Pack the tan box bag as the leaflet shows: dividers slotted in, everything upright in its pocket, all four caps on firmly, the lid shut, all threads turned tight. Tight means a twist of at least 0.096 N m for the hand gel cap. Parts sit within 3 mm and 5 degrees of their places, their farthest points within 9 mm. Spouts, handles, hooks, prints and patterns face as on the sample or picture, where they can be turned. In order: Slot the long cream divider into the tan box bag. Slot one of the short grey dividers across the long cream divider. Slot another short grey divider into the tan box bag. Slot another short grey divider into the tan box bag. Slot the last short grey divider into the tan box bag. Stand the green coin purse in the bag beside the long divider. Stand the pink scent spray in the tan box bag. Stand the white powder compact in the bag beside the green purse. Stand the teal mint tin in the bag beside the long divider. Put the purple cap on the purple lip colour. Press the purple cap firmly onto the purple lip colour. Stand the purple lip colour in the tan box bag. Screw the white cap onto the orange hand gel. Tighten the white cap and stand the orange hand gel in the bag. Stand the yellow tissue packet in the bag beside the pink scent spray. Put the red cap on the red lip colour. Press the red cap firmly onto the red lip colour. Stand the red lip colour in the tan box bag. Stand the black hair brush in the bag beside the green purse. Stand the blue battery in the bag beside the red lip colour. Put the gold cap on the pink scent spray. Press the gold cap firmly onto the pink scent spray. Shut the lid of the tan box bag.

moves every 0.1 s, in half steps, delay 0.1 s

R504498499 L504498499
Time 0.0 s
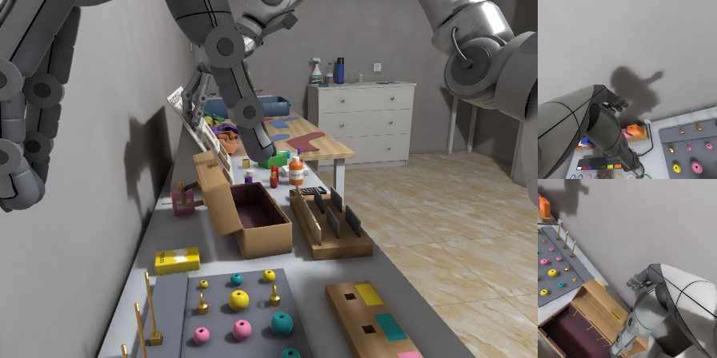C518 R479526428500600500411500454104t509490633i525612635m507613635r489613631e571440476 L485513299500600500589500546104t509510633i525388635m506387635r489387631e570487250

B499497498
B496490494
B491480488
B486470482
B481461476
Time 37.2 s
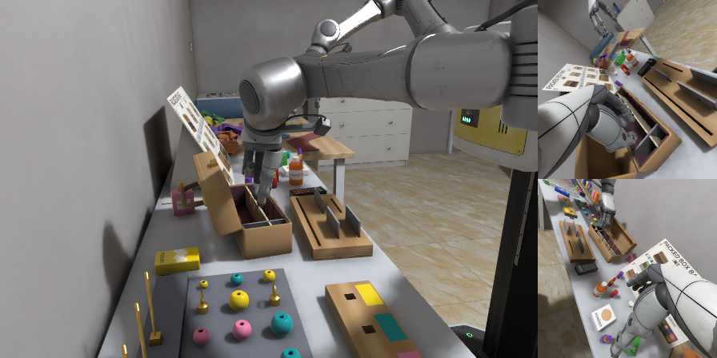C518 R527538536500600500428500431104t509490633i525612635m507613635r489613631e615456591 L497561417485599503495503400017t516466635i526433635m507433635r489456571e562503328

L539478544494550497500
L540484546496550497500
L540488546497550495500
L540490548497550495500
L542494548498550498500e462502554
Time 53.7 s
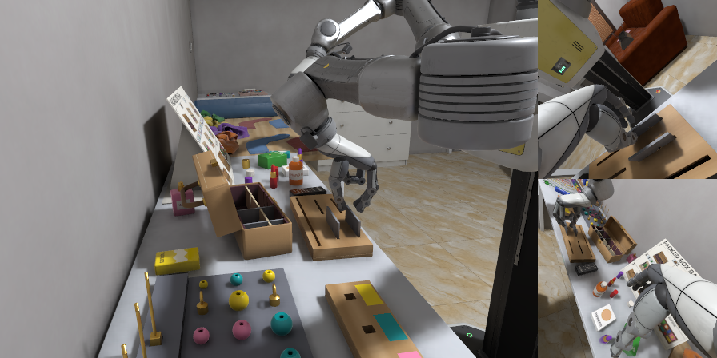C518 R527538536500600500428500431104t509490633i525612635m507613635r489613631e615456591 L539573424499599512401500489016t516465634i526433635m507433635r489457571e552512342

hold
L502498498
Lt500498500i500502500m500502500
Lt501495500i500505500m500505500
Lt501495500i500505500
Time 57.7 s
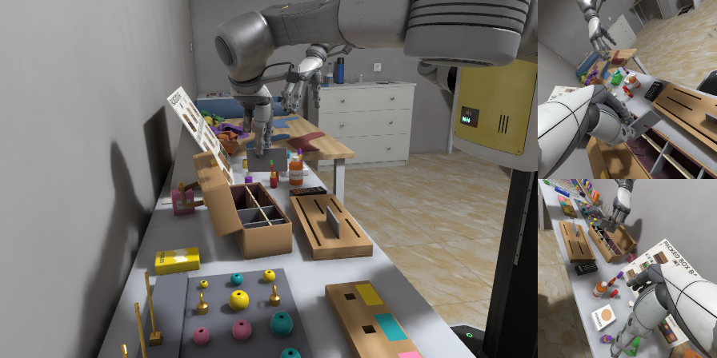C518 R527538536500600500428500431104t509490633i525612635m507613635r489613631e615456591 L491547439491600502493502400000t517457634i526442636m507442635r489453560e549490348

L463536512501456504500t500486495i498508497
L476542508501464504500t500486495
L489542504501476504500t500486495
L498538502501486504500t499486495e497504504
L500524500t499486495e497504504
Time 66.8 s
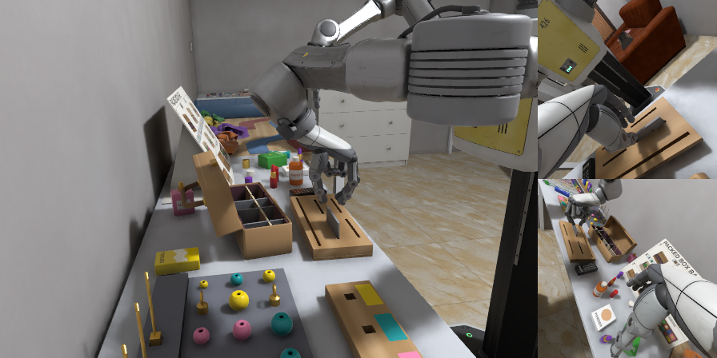C518 R527538536500600500428500431104t509490633i525612635m507613635r489613631e615456591 L529567423499599513401500489017t516466634i526432635m507433636r489456571e550505345

L500516498498500500500
L500534498e495514507
L500542498
L500534498
L502518498
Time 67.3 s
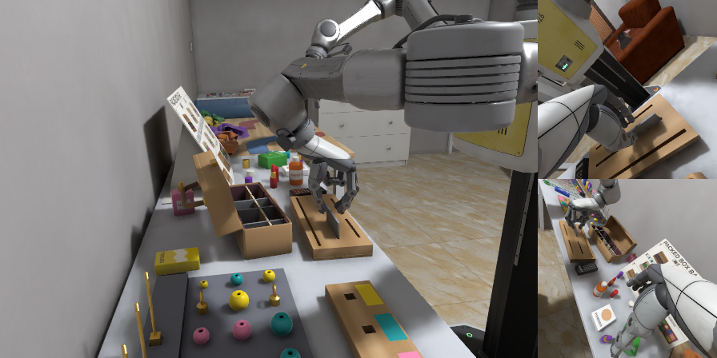C518 R527538536500600500428500431104t509490633i525612635m507613635r489613631e615456591 L529573422499599512401500489017t516466634i526432635m507433636r489456571e549507346

L502506498
hold
Lt500498500i500501500m500502500
Lt501495500i500505500m500505500
Lm500505500
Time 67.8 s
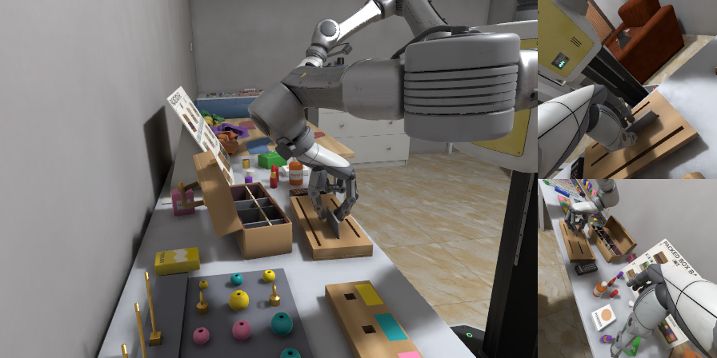C518 R527538536500600500428500431104t509490633i525612635m507613635r489613631e615456591 L529575422499599512401500489013t516464634i526434635m507435636r489456571e549509346

Lt501496500i500505500m500506500
Lt501496500i500505500m500506500
Lt501496500i500505500m500506500
Lt501496500i500505500m500505499
Lt500498499i499501499m500502498
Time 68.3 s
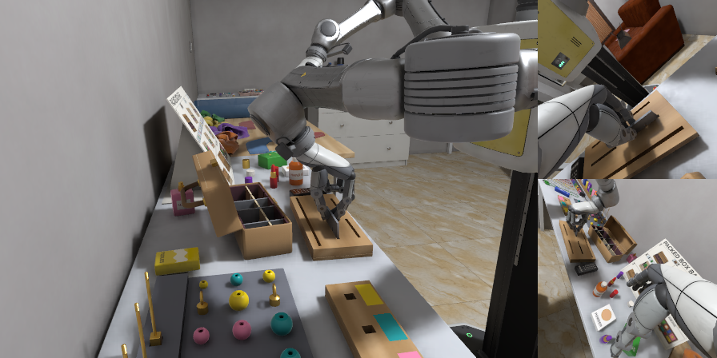C518 R527538536500600500428500431104t509490633i525612635m507613635r489613631e615456591 L529575422499599512401500489001t517459635i526441636m507442636r489456571e549509346

Lt501492497i499503498m499504497r500500499
Lt501487495i498504498m499506497r500500497
Lt501486495i499506498m499507497
Lt501487495r500500497
L502496498t501487496r500500497
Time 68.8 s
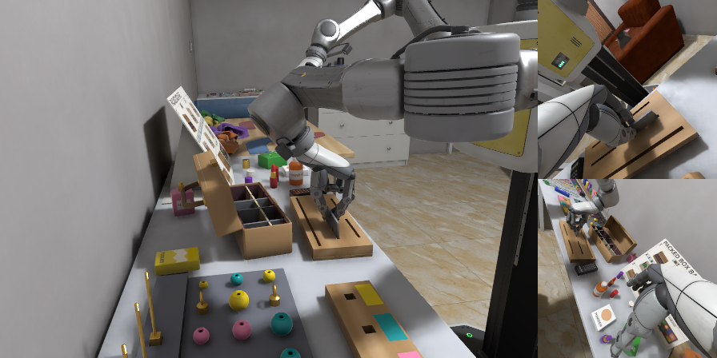C518 R527538536500600500428500431104t509490633i525612635m507613635r489613631e615456591 L529575422499599512401500489000t517458634i526442635m506442635r489456568e549509346

L502486498t501487496r500500497
L502474498t501488496r500500497
L502468498t501487495m500508496r500499497
L502472498t500487495r500499497
L502482498t500488496r500499497
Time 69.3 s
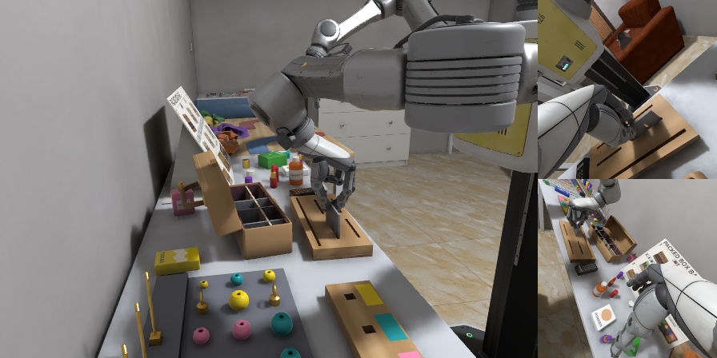C518 R527538536500600500428500431104t509490633i525612635m507613635r489613631e615456591 L529570422499599512401500489000t517458634i526442635m507443635r489456563e549506346

Lt500488496r500499498
Lt500488496m499507497
Lt500487496r500498499
Lt500487496
Lt500487496
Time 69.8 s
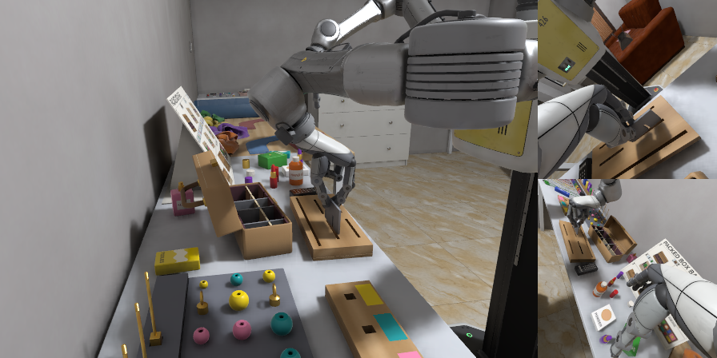C518 R527538536500600500428500431104t509490633i525612635m507613635r489613631e615456591 L529569422499599512401500489000t517458634i526442635m507443636r489453560e549506346

L502496498t500487495
L498484502500492500500t500487495
L493468505498480498500t500488495
L482460509498468498500t500488495m499507496e500472500
L473460515498460498500t500488495
L464462522498454498500t500487496
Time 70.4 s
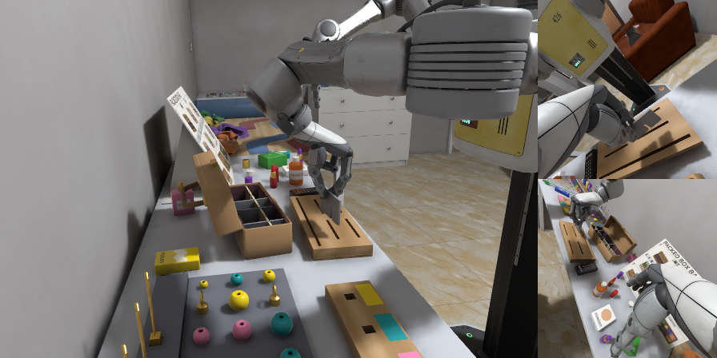C518 R527537536500600500428500431104t509490633i525612635m507613635r489613631e615456591 L526563424498599510404501473000t517458634i526442635m507443635r489453560e550501345

L457466525498452500500t500487496m500506497
L453468526500452500500t500487496
L450472528500452500500t500487496e494482513
L448476529500452500500t500488496e496478513
L448478531500452500500t500488496
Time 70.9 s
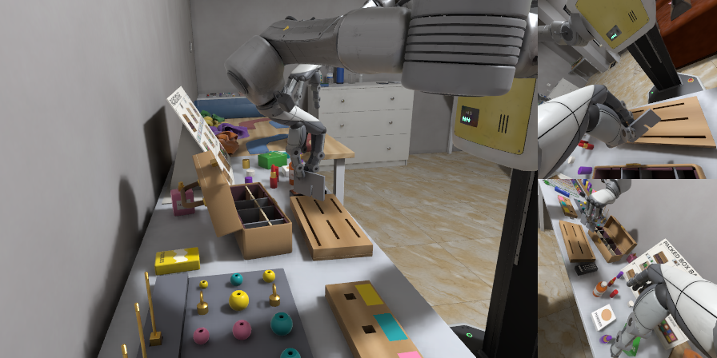C518 R527538536500600500428500431104t509490633i525612635m507613635r489613631e615456591 L513555431496600507424502435000t517458634i526442635m507443635r489453560e548496348

L446482531500450502500t500488495
L446486531500450502500t500487495
L448490529502452502500t500488496
L448492529502452502500t500488496e492482519
L448496529501452504500t500488496
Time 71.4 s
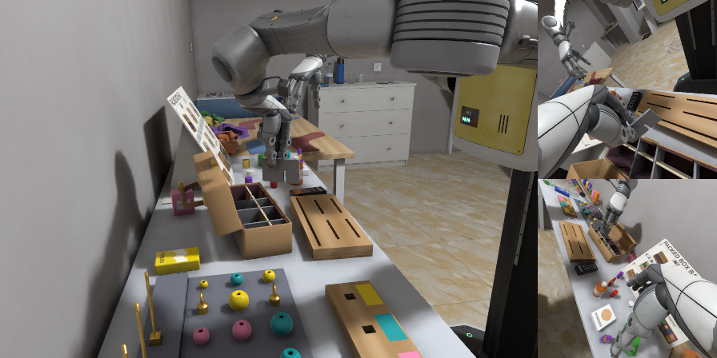C518 R527538536500600500428500431104t509490633i525612635m507613635r489613631e615456591 L500551439495600505456502410000t517458634i526442635m507443635r489453560e547493351

L450502528501452504500t500487496
L455508526501452504500t500487496
L459512523501452504500t499487496
L470516519501458504500t499488495e497478516
L479520513501464504500t499488495e498480514
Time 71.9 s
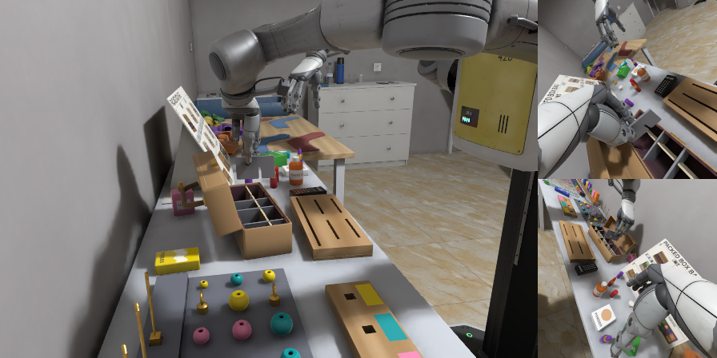C518 R527538536500600500428500431104t509490633i525612635m507613635r489613631e615456591 L486553447492600501502502400000t517458634i526442635m507443635r489453560e545487357

L487522506501472504500t499488495e498486510
L493524503502480502500t499488496e499494508
L500516502t499488496
Lt499488496
Lt499487496
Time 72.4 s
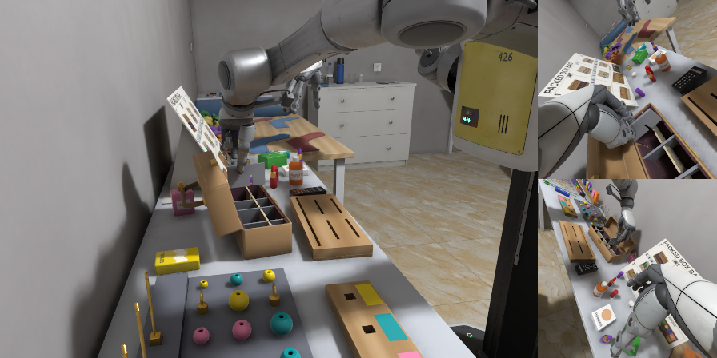C518 R527538536500600500428500431104t509490633i525612635m507613635r489613631e615456591 L483558448490600500521502402000t517458634i526442635m507443635r489453560e545485358

Lt499487496
Lt499487496
Lt499488495
L501500496t499488495
L497506495506500491500t499488495
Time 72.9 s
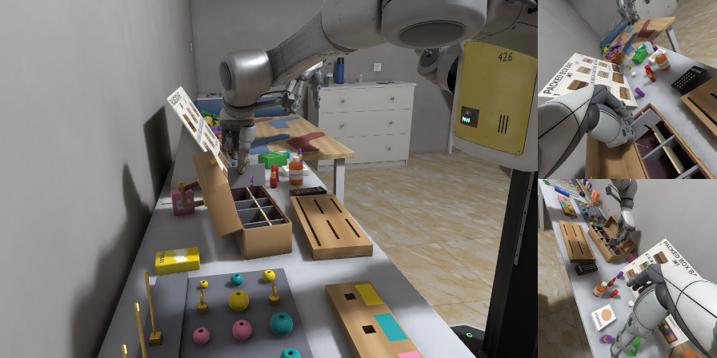C518 R527538536500600500428500431104t509490633i525612635m507613635r489613631e615456591 L483558448490599500520502402000t517458634i526442635m507443635r489453560e545485358

L495510493511500484500t499488496
L497512493508500487500t499488496
L499510496503500494500t499488496
L502508498t499487496
L502506500t499487496
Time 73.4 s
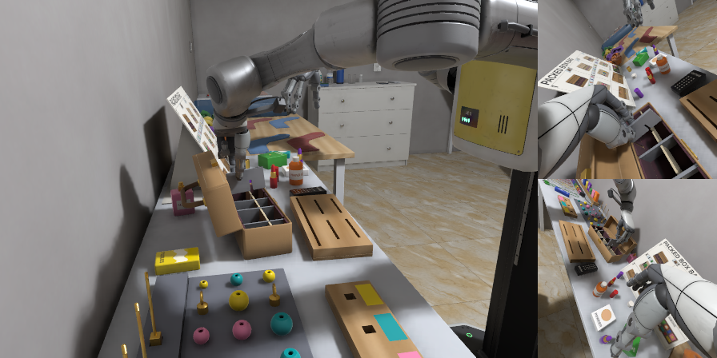C518 R527538536500600500428500431104t509490633i525612635m507613635r489613631e615456591 L482561448499600506521506402000t517458634i526442635m507443635r489453560e544492358

L500504498500500502500t499487496
L496502497499500504500t499488495
L500502498499500506500t499488495
L504502499499500508500t499488495
L506504499499500508500t499488496
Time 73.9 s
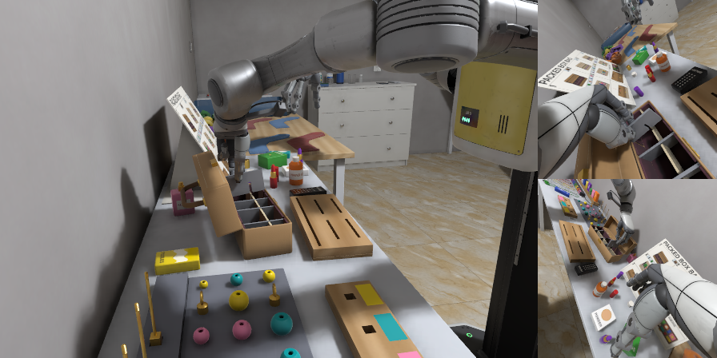C518 R527538536500600500428500431104t509490633i525612635m507613635r489613631e615456591 L481563448495600505520506402000t517458634i526442635m507443635r489453560e544492358

L506504499499500508500t499488496
L506504499499500508500t499488496
L506504499499500508500t499488496e500492502
L506508499t499488496e499494504
L504508499499500504500t499488496
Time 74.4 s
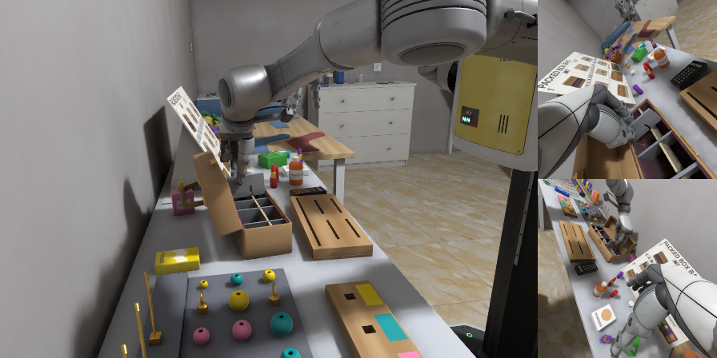C518 R527538536500600500428500431104t509490633i525612635m507613635r489613631e615456591 L482564448489599503520505402000t517458634i526442635m507443635r489453560e545490357

Lt499488496
Lt499488496
Lt499488496
Lt499488496i499505498
Lt499488496
Lt499488496
